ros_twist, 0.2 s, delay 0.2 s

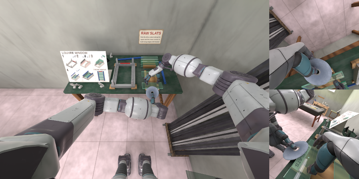R 684 -173 51, -20 1 -98, -13 99 3, 85, tips 21 6 154, 34 111 154, 9 112 155. L 566 -168 -12, 100 4 -8, 7 10 99, 1, tips 17 -40 154, 31 -62 153, 8 -61 152. Base. Head 0 54. Camera 110 -1 727, 59 0 -81, 0 -100 0

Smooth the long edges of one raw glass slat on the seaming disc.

right_twist: {linear: {x: 0.000, y: 0.000, z: 0.000}, angular: {x: 0.00, y: 0.00, z: 0.00}}
right_gripper: {position: 0.088}
right_thumb: {thumb_x: 0.001, thumb_y: -0.006, thumb_z: -0.003}
right_index: {index_x: 0.000, index_y: 0.000, index_z: 0.000}
right_middle: {middle_x: 0.000, middle_y: 0.000, middle_z: 0.000}
left_twist: {linear: {x: -0.004, y: 0.170, z: 0.007}, angular: {x: -0.02, y: 0.00, z: -0.06}}
left_gripper: {position: 0.000}
left_thumb: {thumb_x: 0.008, thumb_y: 0.003, thumb_z: 0.001}
left_index: {index_x: 0.000, index_y: 0.000, index_z: 0.000}
left_middle: {middle_x: 0.000, middle_y: 0.000, middle_z: 0.000}
cmd_vel: {linear: {x: 0.000, y: 0.000}, angular: {z: 0.00}}
head: {pan: 0.00, tilt: 0.00}
